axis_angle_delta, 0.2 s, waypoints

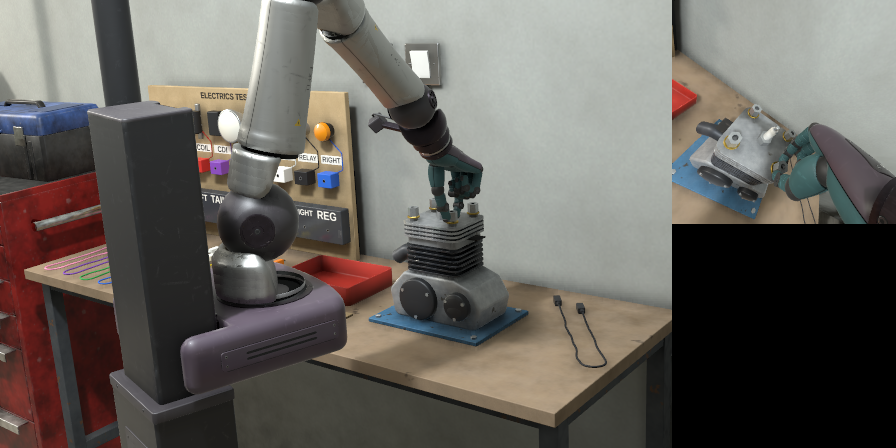R 492 104 1018, -1 -1 -100, 97 25 -1, 3, tips 16 35 124, 15 61 125, 7 44 65, -10 41 57, -21 40 53. Base. Camera -523 -1169 1451, 50 82 -26, 84 -54 -7

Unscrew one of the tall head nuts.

position: 0.1 0.0 -0.1; rotation: 0.03 0.00 1.00 21.0; gripper: 0.0; thumb: 0.1 1.9 -0.8; index: 0.3 -1.6 -0.6; middle: 0.0 0.1 -0.2; ring: 0.0 0.0 -0.1; little: 0.0 0.1 -0.2
base: 0.0 0.0 0.0
